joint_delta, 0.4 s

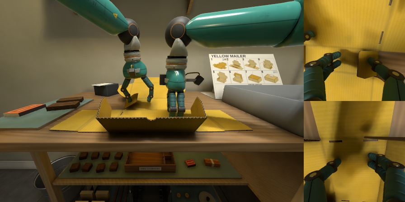R joints 95 44 -67 95 79 -90 -110, 515 -70 22, 8 1 -100, -100 -1 -8, 64, tips 0 -41 146, 12 40 146, -12 40 146. L joints 124 39 -109 74 -66 59 142, 607 52 53, 14 -10 -99, 2 100 -9, 64, tips 0 41 146, 12 -40 147, -12 -40 147. Torso joints 428. Base. Head 0 17. Camera 195 0 167, 96 0 -29, 0 -100 0

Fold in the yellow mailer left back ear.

R490501491513479512513507t500501500i500507501m500506501 L497484502480502509496498t500498500i500500500m500499500 B500500500
